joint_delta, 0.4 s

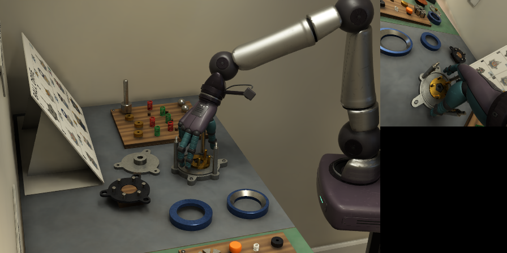R joints 29 12 35 104 30 46 -68, 493 117 29, 0 0 -100, 57 82 0, 96, tips 15 -13 123, 24 106 124, 6 107 125, -9 40 66, -21 39 59. Torso joints 493. Base. Camera 454 1466 844, 4 -88 -48, -100 -6 3

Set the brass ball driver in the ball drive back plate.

R497466500466495558535500t500500500i500500500m500500500r500500500l500500500 B500500500
